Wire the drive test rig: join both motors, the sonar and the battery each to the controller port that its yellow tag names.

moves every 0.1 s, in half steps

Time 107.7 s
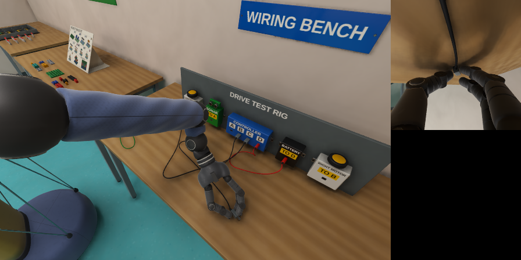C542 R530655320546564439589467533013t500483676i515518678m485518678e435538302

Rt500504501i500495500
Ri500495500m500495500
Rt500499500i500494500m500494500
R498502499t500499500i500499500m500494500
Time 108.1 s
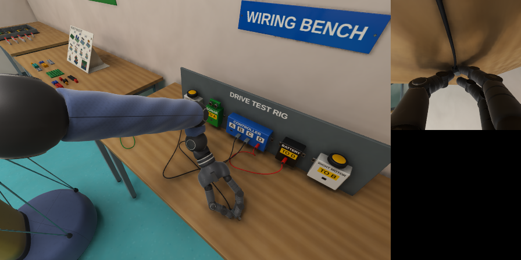C542 R531655320547564439588467533006t500485677i515515679m485512678e435538302

Rm500494500
Rt500513495i500490496m500492496
Rt500524488i500481491m500485491
Rt500532482i500473487m500480488
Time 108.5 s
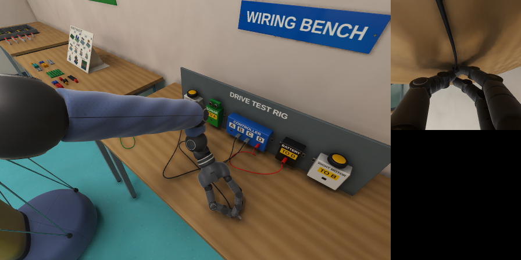C542 R531655320547564439588467533000t500490675i515515678m485501674e435538302

Rt500528484i500472487
Rt500526485m500487493
Ri500470486m500487493
hold
R498496499
R498488499
R499472498498496501500
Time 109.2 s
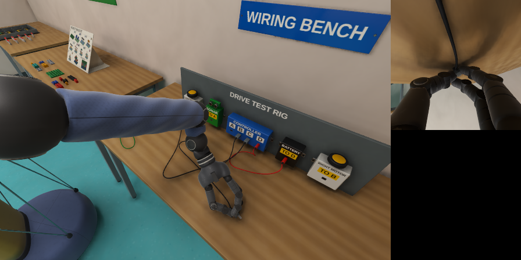C542 R531654320547564439588467533000t500491675i515515678m485500673e435538302

R501454498496490505500t500521489i500474488m500491495
R507440498491482510500t500516492i500478490m500494497
R514432496486476513500t500511495i500482493m500498499e492470485
R522430496483468516500t500509496i500483494m500499500e492466485
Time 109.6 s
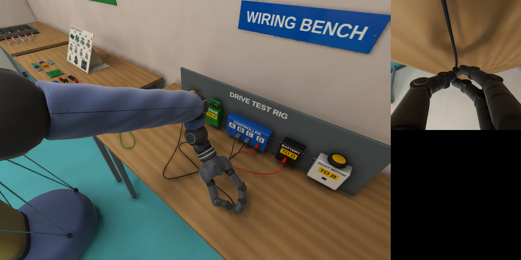C542 R532645320550564441586474544000t500490675i515515678m485500674e433531297

R526434495478464519500t500513494i500481492m500497498e488470478
R528440496476462518500t500517492i500478491m500494497e490494470
R530444498475460516500t500520490i500476489m500491495e493508467
R531452501473460513500t500522488i500473487m500489494e492514464
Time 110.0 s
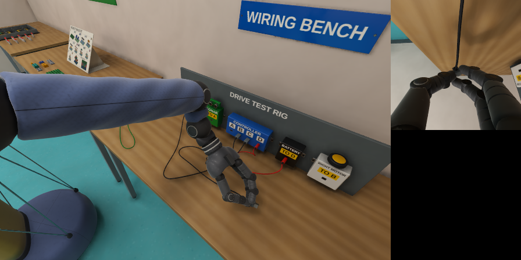C542 R540630319558561446570497571000t500490675i515515679m485501674e430527289

R534458506472460511500t500525486i500471486m500487493e493524465
R535464508472460511500t500526485i500469485m500487493e494534463
R537470509471460508500m500487492e491536460
R539476509470460504500i500469484e487538457
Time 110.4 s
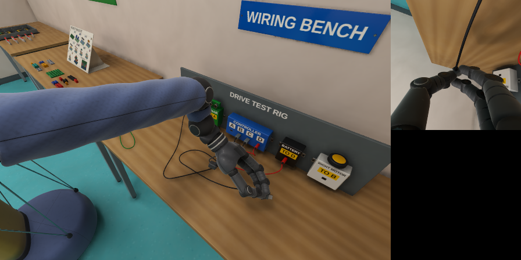C542 R549622321568555452545520587000t500491675i515515679m485499673e428532281

R540484514470460502500e487542457
R544490515471460500500e487542457
R547496518472458496500e484536454
R548504520471456494500e484530456
